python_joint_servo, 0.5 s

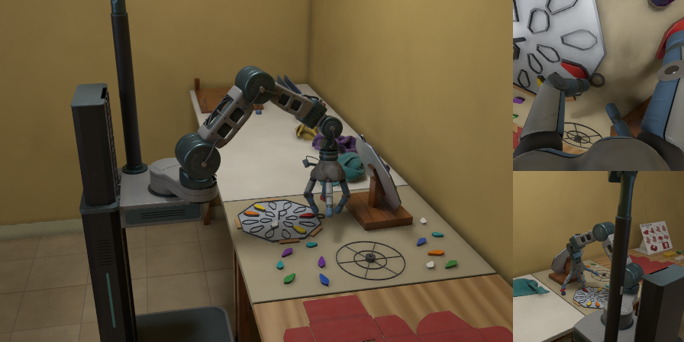R joints 63 -74 35 95 22 54 8, 538 -156 34, -6 -23 -97, 97 -25 0, 47, tips 0 -34 158, 125 0 137, 0 33 158, -124 0 138. Torso joints 576. Base. Camera 22 -1645 884, 17 89 -42, 98 -19 0
arm.servo_j([1.098, -1.291, 0.616, 1.651, 0.379, 0.944, 0.143])
arm.gripper.move(0.047)
arm.move_thumb(0.000, -0.034, 0.158)
arm.move_index(0.125, 0.000, 0.137)
arm.move_middle(0.000, 0.033, 0.158)
arm.move_ring(-0.124, 0.000, 0.138)
torso.move(0.576)
base.move(0.000, 0.000, 0.000)

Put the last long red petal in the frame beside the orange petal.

arm.servo_j([1.067, -1.286, 0.561, 1.611, 0.333, 1.035, 0.452])
arm.gripper.move(0.049)
arm.move_index(0.123, 0.000, 0.139)
arm.move_middle(0.000, 0.034, 0.157)
